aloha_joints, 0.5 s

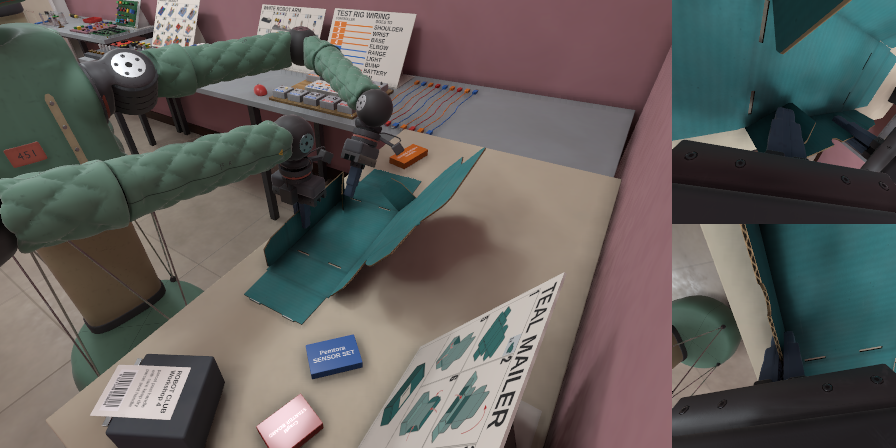R joints 96 -4 -98 90 96 -81 -9, 618 335 38, -1 0 -100, 98 21 0, 3. L joints 52 87 -57 113 116 -68 32, 621 487 41, 9 -56 -82, 20 -80 57, 0. Torso joints 505. Base. Camera 1189 -94 586, -57 53 -62, 71 70 -6
[0.910, 1.518, -0.993, 1.975, 2.031, -1.179, 0.553, 0.00, 1.676, -0.071, -1.717, 1.576, 1.673, -1.409, -0.150, 0.02, 0.505, 0.000, 0.000, 0.000]

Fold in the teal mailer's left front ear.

[0.937, 1.517, -0.968, 2.013, 1.950, -1.251, 0.640, 0.00, 1.675, -0.073, -1.719, 1.575, 1.674, -1.413, -0.156, 0.00, 0.505, 0.000, 0.000, 0.000]
